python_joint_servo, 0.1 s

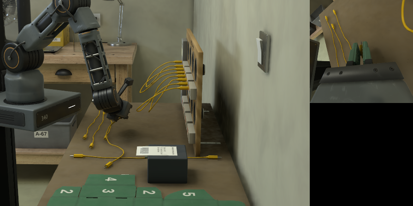R joints 7 43 119 65 67 30, 406 115 68, -14 86 -49, 98 6 -18, 11. Torso joints 504. Base. Camera 1282 -1488 568, -41 88 -25, 91 42 1
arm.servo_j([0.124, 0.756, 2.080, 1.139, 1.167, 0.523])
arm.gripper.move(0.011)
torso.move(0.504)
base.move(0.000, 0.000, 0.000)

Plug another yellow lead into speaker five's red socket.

arm.servo_j([0.224, 0.763, 2.074, 1.251, 1.148, 0.681])
arm.gripper.move(0.000)
